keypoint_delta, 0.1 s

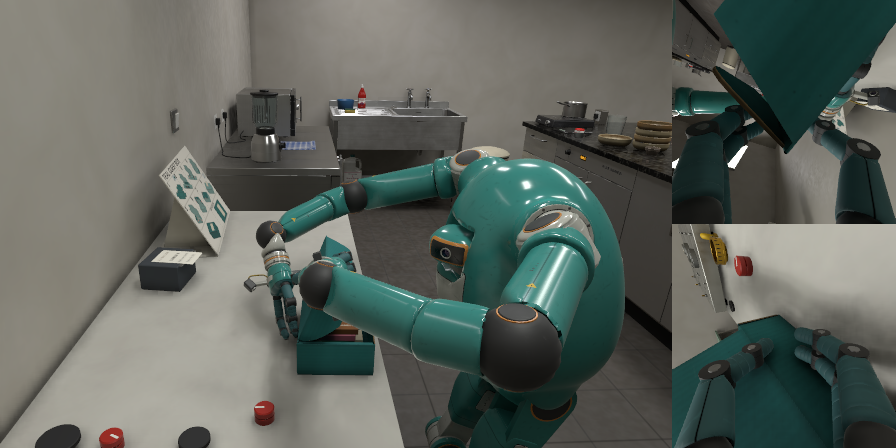R -84 580 884, 27 62 -74, -20 79 58, 23, tips 0 -21 146, 12 20 146, -12 20 147. L -17 426 870, -1 33 94, -95 28 -11, 45, tips 0 31 145, 12 -33 147, -12 -30 146. Base. Camera 636, 1 36 93, 100 -2 0

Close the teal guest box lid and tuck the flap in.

R499500499502496498500504503t500500500i500501501m500501501 L510509498502493502498516495t500499500i500508498m500501500 B500500500
